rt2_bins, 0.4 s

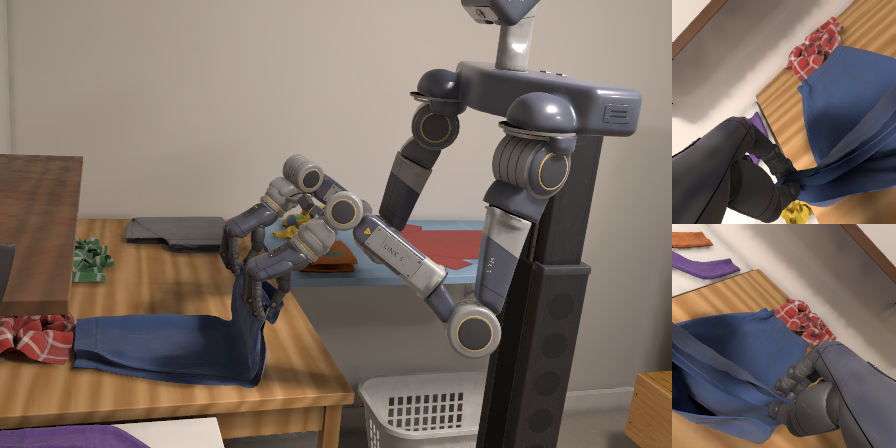R 516 -119 971, 9 1 -100, 98 16 9, 0, tips 17 38 124, 23 53 127, 4 53 126, -13 47 122, -28 49 110. L 512 101 970, 9 -1 -100, -99 12 -9, 0, tips 16 -33 123, 21 -47 125, 7 -46 124, -12 -47 122, -27 -49 110. Base. Camera 761 1333 1493, -28 -92 -27, -96 27 9

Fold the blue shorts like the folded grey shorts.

0 164 128 137 128 126 128 255 128 128 128 128 128 128 128 128 128 128 128 128 128 128 128 164 129 137 129 127 128 255 128 128 128 128 128 128 128 128 128 128 128 128 128 128 128 128 128 128
